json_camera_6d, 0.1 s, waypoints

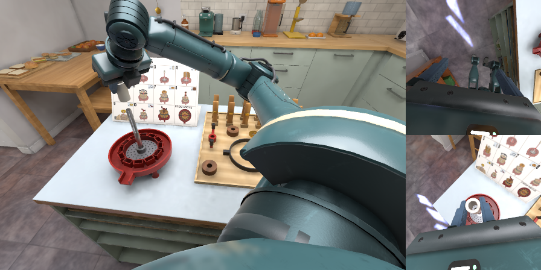R -222 -132 464, -47 25 84, 70 -48 53, 29. L -438 134 105, 0 75 66, 65 -50 58, 110. Base. Head -50 41. Camera 512, 0 -75 -66
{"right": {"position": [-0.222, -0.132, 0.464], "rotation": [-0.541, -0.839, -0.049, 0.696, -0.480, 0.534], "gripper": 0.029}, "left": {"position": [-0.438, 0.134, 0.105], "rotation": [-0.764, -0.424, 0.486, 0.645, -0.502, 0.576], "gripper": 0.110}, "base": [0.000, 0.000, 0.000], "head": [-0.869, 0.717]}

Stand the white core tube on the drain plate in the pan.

{"right": {"position": [-0.222, -0.130, 0.466], "rotation": [-0.541, -0.840, -0.049, 0.696, -0.480, 0.534], "gripper": 0.019}, "left": {"position": [-0.438, 0.134, 0.105], "rotation": [-0.764, -0.425, 0.486, 0.645, -0.502, 0.576], "gripper": 0.110}, "base": [0.000, 0.000, 0.000], "head": [-0.867, 0.717]}
